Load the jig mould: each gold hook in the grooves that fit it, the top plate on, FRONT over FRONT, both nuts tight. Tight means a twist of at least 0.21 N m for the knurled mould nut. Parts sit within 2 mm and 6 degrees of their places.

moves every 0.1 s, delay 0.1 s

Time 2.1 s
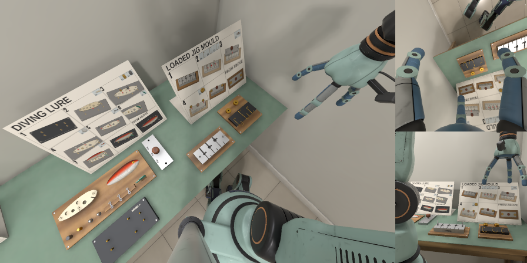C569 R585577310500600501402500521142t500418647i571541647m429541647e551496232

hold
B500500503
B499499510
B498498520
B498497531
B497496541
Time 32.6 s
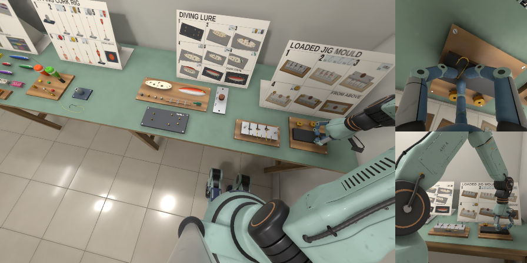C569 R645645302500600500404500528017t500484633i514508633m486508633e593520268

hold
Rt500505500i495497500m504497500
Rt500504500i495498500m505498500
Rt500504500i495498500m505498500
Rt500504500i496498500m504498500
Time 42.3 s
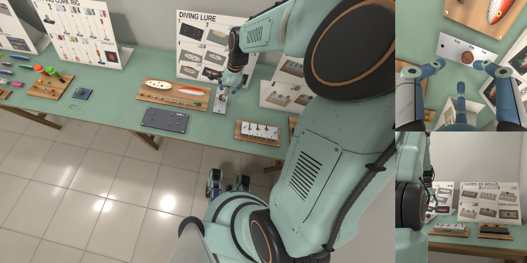C569 R534627355500600500541500591056t500460647i530517647m471517647e547518282

R497506505501518500500t500512496i482489493m517490493
R499504501500511500500t500504499i495497498m505497498
R500503500500506500500t500513497i488493495m512493495
Rt500498503i510506504m490505504
Rt500497502
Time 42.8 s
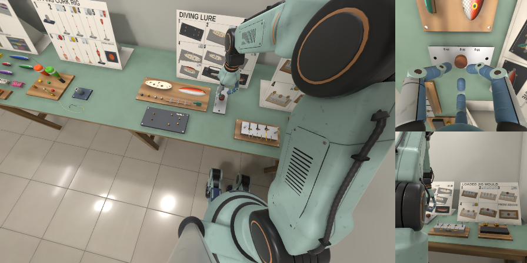C569 R533630357500600500567500574029t500472644i518510643m483510643e546521285

Rm489506504
Ri504503501
Rt500499500
hold
R499500500
R497502501
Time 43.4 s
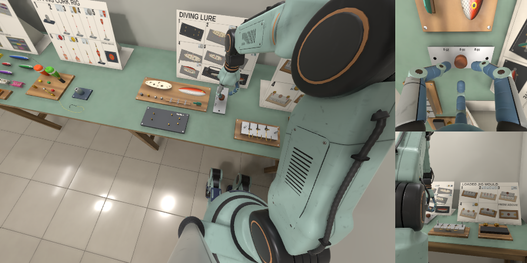C569 R533630357500600500567500574046t500469646i526516647m473515647e546521285

R495505501
R496509500
R498513500
R500516500
R500516500t500506500i495497500m505497500
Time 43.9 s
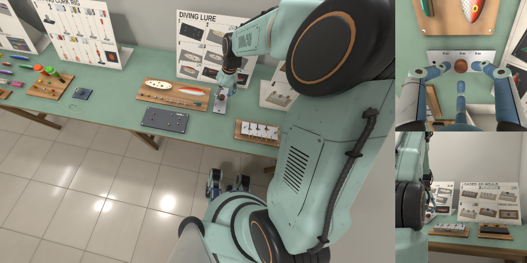C569 R531635358500600500567500574046t500469646i527516647m473515647e545523288

R500512500t500512500i490494500m510494500
R500508499t500512500i490494500m511494500
Rt500507497i490494496m510495496
Rt500515492i480488488m522488487
R500501501t500525485i469482477m533481476
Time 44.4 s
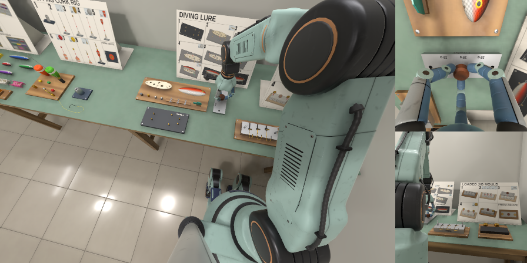C569 R531639357500600500567500574028t500479647i519511647m480511647e545525289

Rt500520489i474486483m527484482
Rt500518491i477487486m525486485
hold
Rm525486484
hold
R500497500
R500493500
R500486500t500520490i475487484m527485483
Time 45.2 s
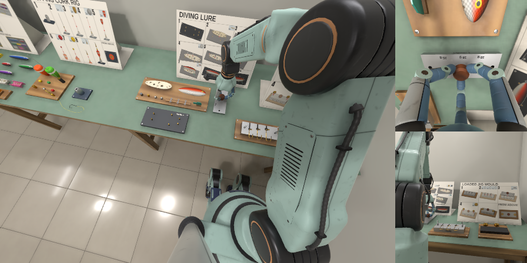C569 R531639357500600500567500574025t500480645i518510645m481510646e545525289

R500478500t500522488i472485480m530483479
R502469498t500525486i469483477m533481476
R505463495t500526485i467482475m534480474
R512465486500497500500
R521472476500491500500
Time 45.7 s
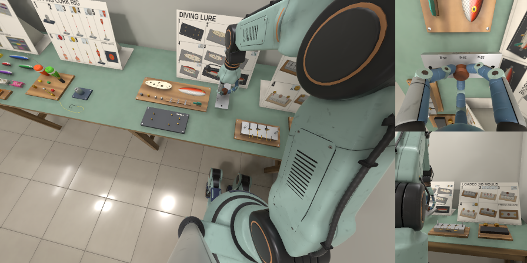C569 R533625356500600500567500575025t500480645i517510645m481510646e546519283

R528480468500483500500
R531487464499475500500
R532493464499469500500
R533496464499465500500
R533498463499463500500
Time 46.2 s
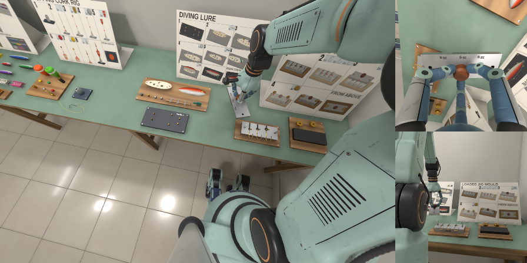C569 R549618338499600501529500596025t500480645i517510645m481510646e552507267

R532499463499463500500
R532499464500463500500
R532498464500462500500
R529499467499464499500
R524501472499467499500
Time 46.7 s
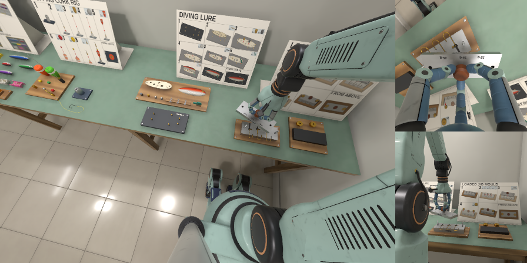C569 R566617318499600501460499592025t500480645i517510645m481510646e556501252

R518503480499472500500
R512504486500479500500
R508505492500486499500
R504505496499492499500
R501503499500496500500
